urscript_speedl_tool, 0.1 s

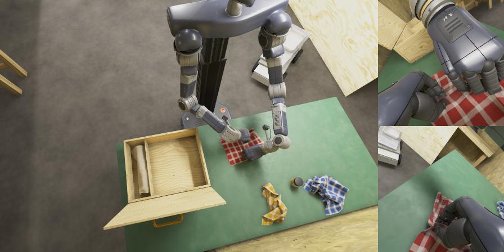R 306 1180 422, 2 100 2, 95 -3 31, 0, tips 16 44 122, 21 58 125, 4 55 124, -12 53 122, -28 55 110. L 340 1181 321, -6 99 9, 95 3 31, 0, tips 17 -46 121, 21 -57 125, 4 -56 124, -12 -53 121, -27 -55 109. Base. Camera 2060, 0 92 39, 100 0 0

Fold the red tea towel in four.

speedl(in_tool([0.007, 0.004, -0.083, 0.00, 0.00, 0.00]), a=5) # right
rq_move(254) # right
set_thumb([0.000, 0.000, 0.000]) # right
set_index([0.000, 0.000, 0.000]) # right
set_middle([0.000, 0.000, 0.000]) # right
set_ring([0.000, 0.000, 0.000]) # right
set_little([0.000, 0.000, 0.000]) # right
speedl(in_tool([0.010, -0.003, -0.083, 0.00, 0.00, 0.00]), a=5) # left
rq_move(254) # left
set_thumb([0.003, -0.010, 0.002]) # left
set_index([0.000, 0.000, 0.000]) # left
set_middle([-0.002, 0.012, 0.003]) # left
set_ring([0.000, 0.010, 0.000]) # left
set_little([0.000, 0.000, 0.000]) # left
set_base([0.000, 0.000, 0.00])
